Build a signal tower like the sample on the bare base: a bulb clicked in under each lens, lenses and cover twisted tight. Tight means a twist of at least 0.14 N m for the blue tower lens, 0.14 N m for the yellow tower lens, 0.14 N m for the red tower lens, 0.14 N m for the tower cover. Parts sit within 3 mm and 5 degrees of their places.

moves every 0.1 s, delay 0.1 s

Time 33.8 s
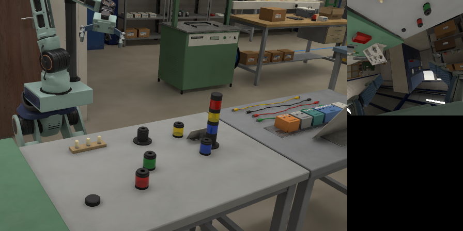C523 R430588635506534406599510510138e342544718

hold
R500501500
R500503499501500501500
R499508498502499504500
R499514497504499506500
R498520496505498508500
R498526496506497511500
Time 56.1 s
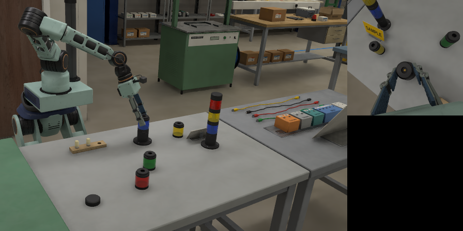C523 R476670641542590488475499403048e369571633

R500503504502520501500
R500503504502520501500
R500503504502519501500e518493511
R500503504503519501500
R500504504503519501500
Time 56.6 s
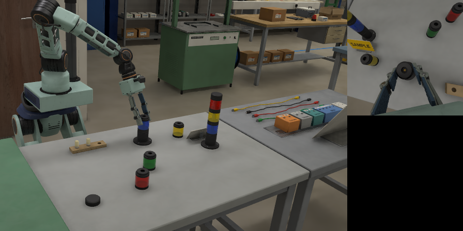C523 R476670641535590473441499419048e378563642

R500504504503520501500
R500504504503520501500
R500504504503520501500e518502504
R500504504503519500500e517504502
R500504504503519500500e517505503
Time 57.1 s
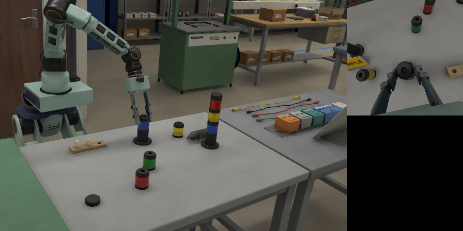C523 R476670641522590462414499449048e389561647

R500505504503518500500e516505502
R500505504503515500500
R500505504503511500500
R500505504503507500500
R500505504503504500500
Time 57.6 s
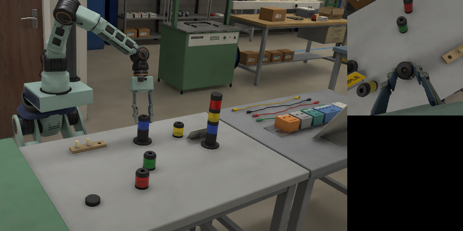C523 R476670641512590458405499470048e395562649

hold
hold
R501500500500500500500
hold
hold
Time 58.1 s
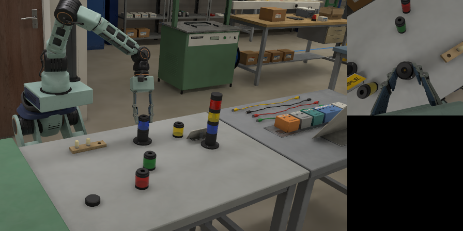C523 R476670641512590458404499471048e395562649

hold
R500500500
hold
hold
hold
R500500500500500500518
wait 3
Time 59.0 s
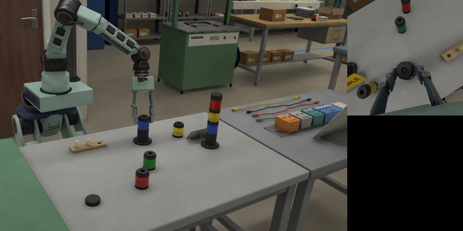C523 R476670641512590458404499471066e395562649

hold
R500496501502501500500
R500489503503501500500
R497479500502500500500
R491470496501499500500
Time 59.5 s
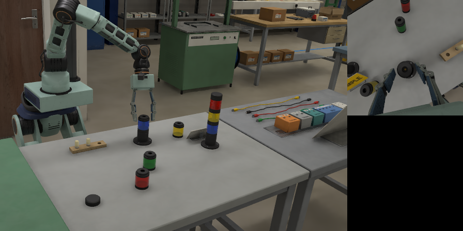C523 R476665642512591460404500471066e392560650

R478471489502498500500e466484507
R463481482502498501470e456485505
R454493477502499501500e453487507
R452500476501499501500e453490508
R452506477501499501500e456494506
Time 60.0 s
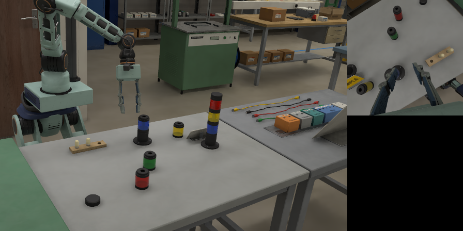C523 R454657632512592464405500468036e369553655

R452510476502499501500e458498503
R453513477502499501500e461502501
R453516477502499501500e462505499
R457520479502498501500e467507498
R461523480e474508496
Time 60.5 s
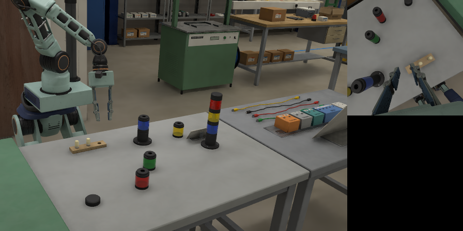C523 R431664621513594468406501465036e348554656

R468525485501499502500e482509494
R479524491e492508491
R490518495501500501500e499505492
R496509498
R499503499
